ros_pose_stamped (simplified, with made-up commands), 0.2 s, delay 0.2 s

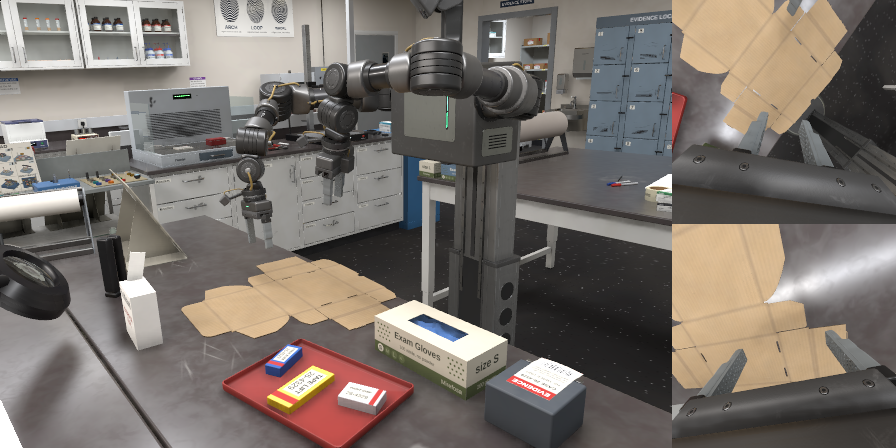R 598 -193 118, 0 12 -99, 0 -99 -12, 110. L 499 60 282, -5 -25 -97, -87 -46 16, 44. Base. Camera 1174 1160 582, -50 -82 -28, -84 53 -4
right_pose: {position: {x: 0.5980, y: -0.1929, z: 0.1178}, orientation: {x: -0.998, y: 0.001, z: 0.000, w: 0.062}}
right_gripper: {position: 0.1100}
left_pose: {position: {x: 0.4993, y: 0.0598, z: 0.2823}, orientation: {x: 0.853, y: -0.507, z: 0.041, w: 0.120}}
left_gripper: {position: 0.0441}
base: {forward: 0.0000, left: 0.0000, turn_left: 0.000}

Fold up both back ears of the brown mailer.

right_pose: {position: {x: 0.5979, y: -0.1931, z: 0.1177}, orientation: {x: -0.998, y: 0.001, z: 0.000, w: 0.062}}
left_pose: {position: {x: 0.5282, y: 0.0781, z: 0.2388}, orientation: {x: 0.924, y: -0.366, z: 0.025, w: 0.111}}
